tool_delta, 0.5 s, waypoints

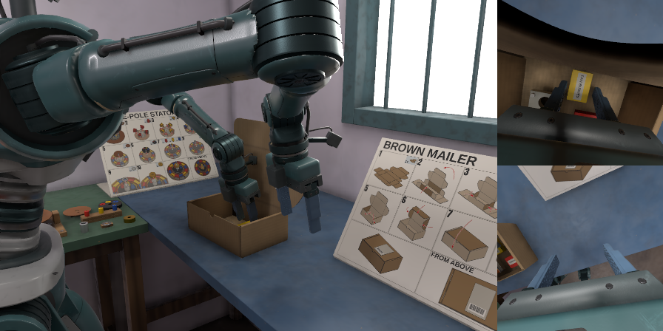R 91 288 721, 16 98 10, 45 1 -89, 84. L -11 413 1026, 21 96 18, 64 1 -77, 49. Base. Camera 451, 0 25 97, 100 2 0

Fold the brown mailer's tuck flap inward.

R500500500 L499499406500500500486 B500500500
